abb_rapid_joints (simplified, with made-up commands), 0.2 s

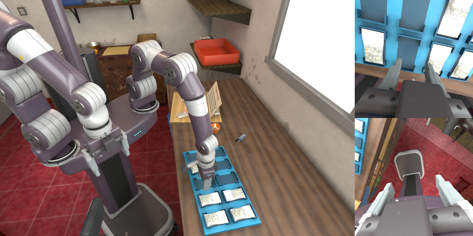R joints -24 -8 5 138 0 45 24, 262 -99 323, 0 0 -100, 0 -100 0, 94. L joints -1 27 54 80 0 19 57, 418 181 64, 0 0 -100, 82 -57 0, 54. Torso joints 755. Base. Camera 696 -228 785, -57 55 -61, 72 69 -4
T_ROB_R: MoveAbsJ [-24.1,-7.7,5.1,138.1,0.0,44.6,24.1], v10, fine, tool0;
T_ROB_R: g_MoveTo 94.0;
T_ROB_L: MoveAbsJ [-1.3,26.7,54.0,79.9,-0.4,19.3,56.7], v10, fine, tool0;
T_ROB_L: g_MoveTo 53.8;
Set_torso [755.1];
Set_base [0.0,0.0,0.0];

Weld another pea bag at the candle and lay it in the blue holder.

T_ROB_R: MoveAbsJ [-24.1,-7.6,5.1,138.1,0.0,44.6,24.2], v10, fine, tool0;
T_ROB_L: MoveAbsJ [5.0,20.3,58.7,88.0,-0.6,12.8,51.6], v300, fine, tool0;
